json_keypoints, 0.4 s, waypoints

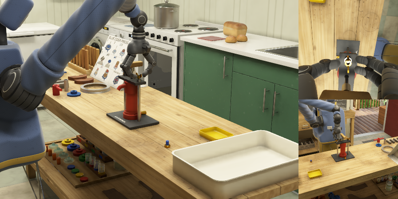R 627 -102 229, -1 0 -100, -100 -6 1, 37, tips 0 -32 159, 15 28 160, -15 28 160. Camera -332 -1966 742, 46 84 -28, 88 -48 0
{"arm": {"points": [628.3, -102.2, 349.0, 655.7, -100.7, 228.7, 598.9, -103.9, 229.2], "thumb": [0.0, -31.8, 158.6], "index": [15.2, 27.6, 160.4], "middle": [-15.2, 27.6, 160.4]}}

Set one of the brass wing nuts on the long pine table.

{"arm": {"points": [627.8, -102.8, 347.1, 650.9, -101.8, 226.9, 603.3, -104.4, 227.2], "thumb": [0.0, -25.4, 158.4], "index": [15.2, 25.1, 159.4], "middle": [-15.2, 25.1, 159.4]}}
